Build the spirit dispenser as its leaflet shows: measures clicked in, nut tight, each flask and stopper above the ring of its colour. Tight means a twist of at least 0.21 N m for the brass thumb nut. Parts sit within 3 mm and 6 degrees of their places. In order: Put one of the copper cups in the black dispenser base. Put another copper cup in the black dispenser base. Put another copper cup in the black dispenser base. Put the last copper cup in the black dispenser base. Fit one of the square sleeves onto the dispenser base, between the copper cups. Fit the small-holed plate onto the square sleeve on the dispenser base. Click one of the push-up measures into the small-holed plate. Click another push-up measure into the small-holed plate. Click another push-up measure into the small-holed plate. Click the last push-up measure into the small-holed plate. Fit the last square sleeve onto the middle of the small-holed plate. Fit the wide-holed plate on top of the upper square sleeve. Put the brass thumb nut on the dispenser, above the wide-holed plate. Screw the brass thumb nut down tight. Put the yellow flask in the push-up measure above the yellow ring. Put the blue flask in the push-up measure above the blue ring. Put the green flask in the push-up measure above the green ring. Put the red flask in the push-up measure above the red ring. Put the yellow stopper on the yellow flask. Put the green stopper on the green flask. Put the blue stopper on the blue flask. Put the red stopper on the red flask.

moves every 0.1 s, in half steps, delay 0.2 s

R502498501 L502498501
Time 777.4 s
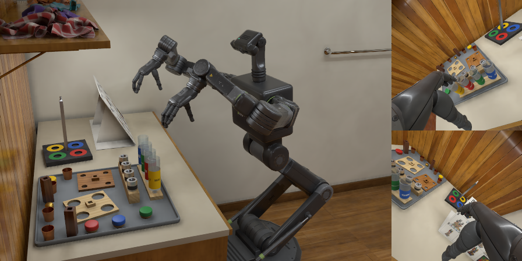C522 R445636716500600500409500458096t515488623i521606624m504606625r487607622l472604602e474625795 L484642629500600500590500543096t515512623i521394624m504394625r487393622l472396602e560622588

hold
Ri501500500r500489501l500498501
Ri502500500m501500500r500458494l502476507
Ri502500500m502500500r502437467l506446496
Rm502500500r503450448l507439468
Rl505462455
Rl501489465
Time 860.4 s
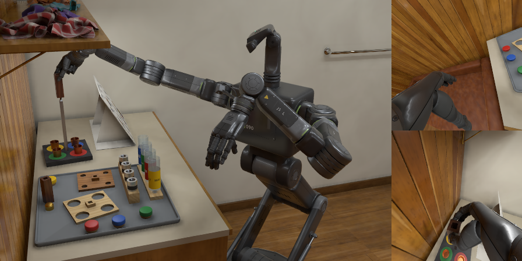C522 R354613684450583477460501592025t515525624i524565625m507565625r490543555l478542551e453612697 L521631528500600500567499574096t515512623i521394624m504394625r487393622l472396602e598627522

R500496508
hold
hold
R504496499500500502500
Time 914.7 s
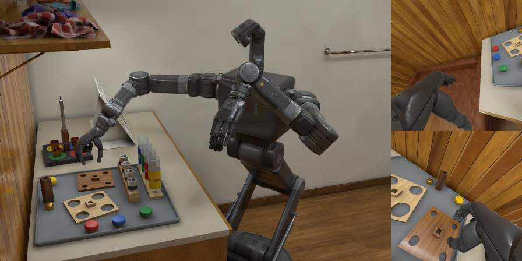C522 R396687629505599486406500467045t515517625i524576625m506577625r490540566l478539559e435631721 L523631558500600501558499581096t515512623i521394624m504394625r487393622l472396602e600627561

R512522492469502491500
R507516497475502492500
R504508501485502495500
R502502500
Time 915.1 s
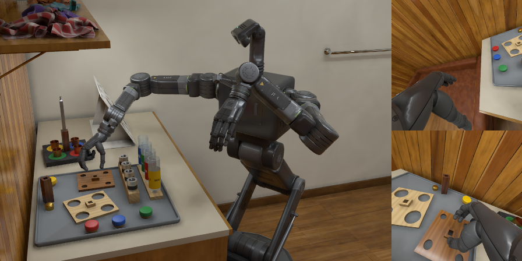C522 R399691625512592463405500469045t515517625i524576625m506577625r490540566l478539559e437634726 L523631558500600500558499581096t515512623i521394624m504394625r487393622l472396602e600627561

R502502500498500500500
hold
hold
hold
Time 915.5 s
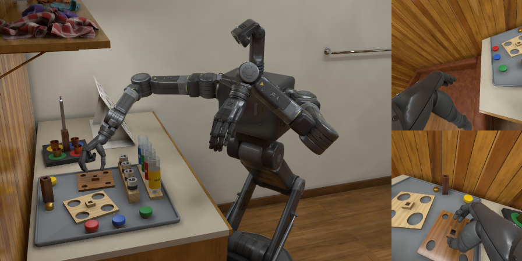C522 R399693624514589457405500470045t515517625i524576625m506577625r490540566l478539559e437635728 L523631558500600500558500581096t515512623i521394624m504394625r487393622l472396602e600627561

R504496501
hold
Rt500499500i499502501m500499500
Rt500493501i498509502m499489495
Rt500483501i495519501m499474479
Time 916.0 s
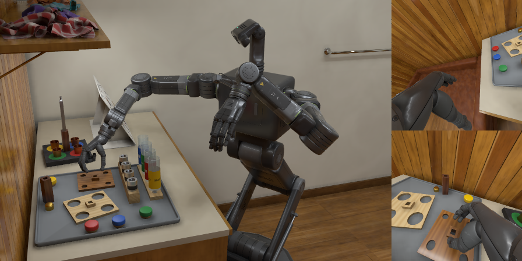C522 R399693624514589457405500470045t515517625i524577625m506577625r490540566l478539559e437635728 L523631558500600500558499581096t515512623i521394624m504394625r487393622l472396602e600627561

Rt500476499i494524498m500469460
Rt500478497i494519496m500481462
Rm501495474
Rm501499488
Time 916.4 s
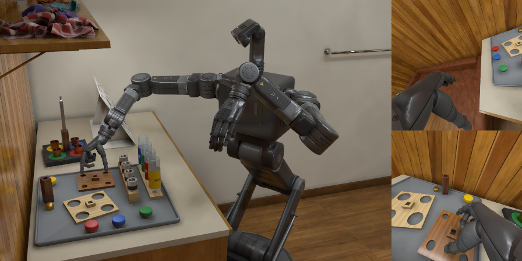C522 R399693624514589457405500470061t515497625i518600626m505546594r490540566l478539559e437635728 L523631558500600500558499581096t515512623i521394624m504394625r487393622l472396602e600627561

Ri499503499m500499494
Rm500499497
R502498500t500506501i499498500
R502512500t500513502i500491501
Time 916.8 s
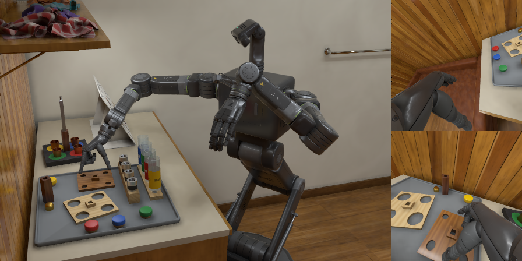C522 R399693624514589457405500470071t515488623i516603625m506544575r490540566l478539559e437635728 L523631558500600500558499581096t515512623i521394624m504394625r487393622l472396602e600627561

R504530501t500516501i500488501e498506489
R504538501t500513500i500487500e498506489
R502532500t500511500i500488500
R502520500t500512500i500488500
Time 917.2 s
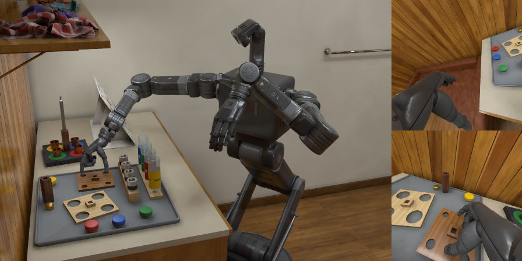C522 R399697624514589457405500470051t515502625i515593625m506544575r490540566l478539559e437636727 L523631558500600500558500581096t515512623i521394624m504394625r487393622l472396602e600627561

Rt500508500i500489500
Rt500505500i500495500
Rt500503500i500496500
hold
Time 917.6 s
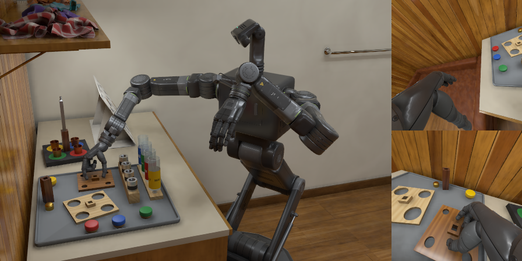C522 R399701624514589457405500470032t515514624i515578625m506544575r490540566l478539559e437637726 L523631558500600500558500581096t515512623i521394624m504394625r487393622l472396602e600627561

Rt500503500
Rt500505499i500495499m500500499
R502498500t500507499i500493499m500500498r500500498l501500498
R500498500t500508499i501491499m500500497r500500497
Rt500499501i500503501m500500501r500500501l500500501
Rt499497501r500500502
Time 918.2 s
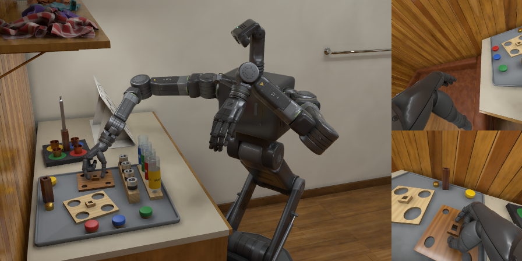C522 R399701624514589457405500470024t516519624i515572625m506544573r490540565l479539559e437637726 L523631558500600500558499581096t515512623i521394624m504394625r487393622l472396602e600627561

Rt499495501
hold
Rt499497500i499501500
Rt499504500i499496500
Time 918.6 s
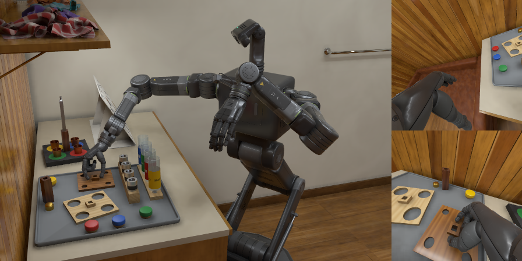C522 R399701624514589457405500470025t515519625i516575626m506544574r490540566l478539560e437637726 L523631558500600500558500581096t515512623i521394624m504394625r487393622l472396602e600627561

R504498501t500506500i500494500
R506500503
Rt500505500i500493500
Rt500505500i500494500
Rt499505500i500493500
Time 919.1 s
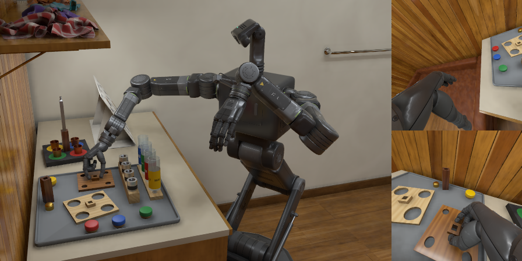C522 R399701624514589457405500470019t516523625i515570626m506544574r490540566l478539560e437637726 L523631558500600500558500581096t515512623i521394624m504394625r487393622l472396602e600627561

Rt500501499i500497499
R504500501t500509498i501489497m500500499r500500499l501500499
R504484501t501517495i502482494m500500497r500500497l501500497
R504456503500502500500t501522493i503477492
R494424509500514500500t502519494i503481494m500500497r500500497l501500497
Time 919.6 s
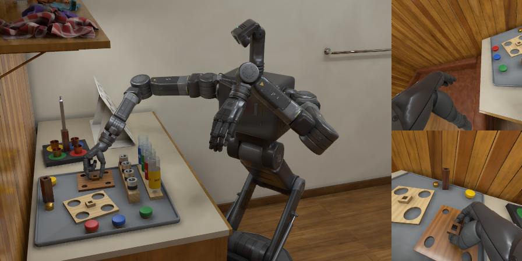C522 R399701624514589457405500470014t516526624i515567626m506544574r490540566l479539559e437637726 L523631558500600501558499581096t515512623i521394624m504394625r487393622l472396602e600627561

R485406526500528500500t502520494i504480493m500500497r500500497l501500498
R475398538500536500500t502521494i504478493m500500497r500500497l500500498
R468400547500538500500m500500497r500500497l500500498
R463404549500540500500m500500497r500500497l500500498
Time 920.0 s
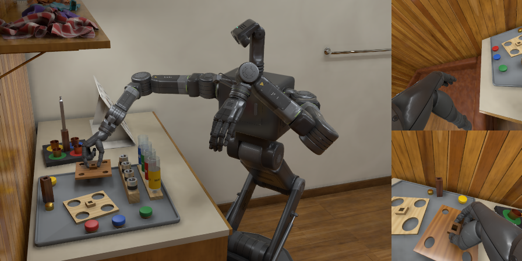C522 R397687628508589455402500482013t515527624i516566626m506544570r490540562l479539556e437634729 L523631558500600500558500581096t515512623i521394624m504394625r487393622l472396602e600627561

R461406550500540500500
R459404550500540500500m500500497r500501498l500501498
R457402551500540500500e498474498
R456404553502540500500m500500497l500501498
